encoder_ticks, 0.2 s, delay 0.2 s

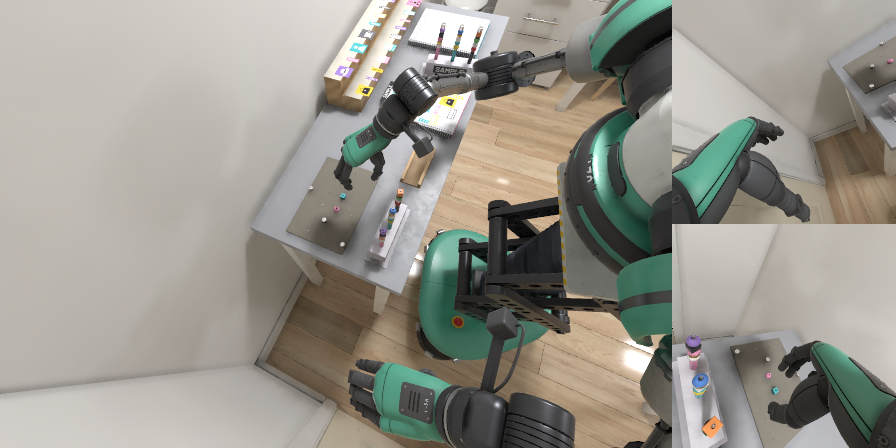R joints 42 27 -40 116 36 -85 27, 482 -35 944, -2 6 -100, 89 45 1, 45, tips 15 19 125, 24 80 126, 7 78 126, -10 40 66, -21 39 60. L joints -4 42 35 143 54 -102 16, 356 347 1017, 0 0 -100, -100 0 0, 96, tips 15 12 123, 21 -106 124, 4 -106 125, -13 -107 122, -28 -104 102. Torso joints 268. Base. Camera 405 320 1537, 17 -36 -92, -97 -22 -10
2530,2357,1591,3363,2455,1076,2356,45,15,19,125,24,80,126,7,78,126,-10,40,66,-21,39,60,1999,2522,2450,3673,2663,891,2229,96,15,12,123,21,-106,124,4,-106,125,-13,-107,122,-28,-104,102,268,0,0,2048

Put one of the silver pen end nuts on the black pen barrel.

2573,2348,1591,3200,2545,1180,2158,22,15,26,125,24,67,126,6,64,126,-10,40,66,-21,40,59,1999,2522,2449,3672,2663,891,2229,96,15,12,123,21,-106,124,4,-106,125,-13,-107,122,-28,-104,102,268,0,0,2048
